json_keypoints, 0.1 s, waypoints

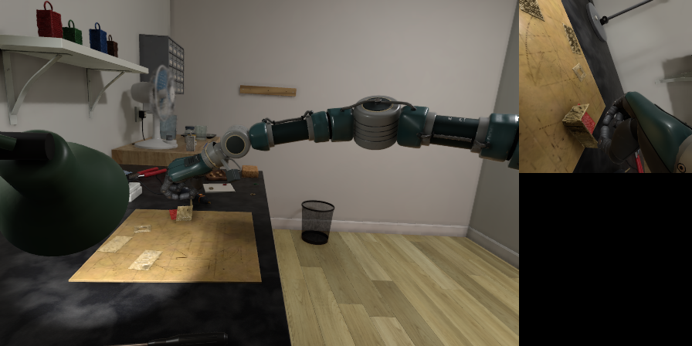R 371 -894 39, -10 -48 -87, 88 -46 15, 0, tips 17 36 106, 19 52 108, 6 43 74, -10 40 66, -22 39 59. Camera 810 -240 288, -74 -64 -22, -66 75 6
{"arm": {"points": [382.9, -836.5, 144.2, 362.5, -889.4, 38.0, 380.1, -898.5, 41.0], "thumb": [17.2, 36.3, 106.5], "index": [18.9, 52.3, 108.4], "middle": [6.3, 43.2, 74.1], "ring": [-9.8, 40.0, 66.3], "little": [-21.5, 39.2, 59.3]}}

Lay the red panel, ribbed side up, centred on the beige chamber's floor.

{"arm": {"points": [383.6, -836.7, 146.3, 362.9, -889.2, 39.9, 380.3, -898.5, 43.0], "thumb": [17.2, 33.0, 106.5], "index": [18.3, 58.7, 107.8], "middle": [6.2, 43.7, 73.8], "ring": [-9.8, 40.0, 66.4], "little": [-21.4, 39.3, 59.4]}}
